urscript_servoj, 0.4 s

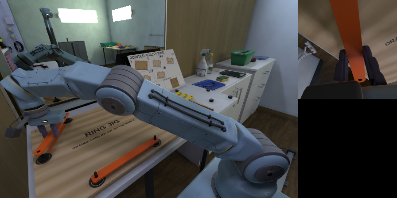R joints -49 56 -24 45 -10 99 32, 572 445 71, 0 0 -100, -50 -87 0, 24. Torso joints 412. Base. Camera 25 400 399, 70 -56 -44, -63 -77 -3
servoj([-0.8584, 0.9799, -0.4213, 0.7782, -0.1755, 1.7278, 0.5559])
rq_move(168)
set_torso([0.412])
set_base([0.000, 0.000, 0.0000])

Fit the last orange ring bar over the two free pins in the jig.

servoj([-0.8069, 1.0675, -0.4197, 0.6053, -0.2106, 1.8238, 0.5211])
rq_move(255)
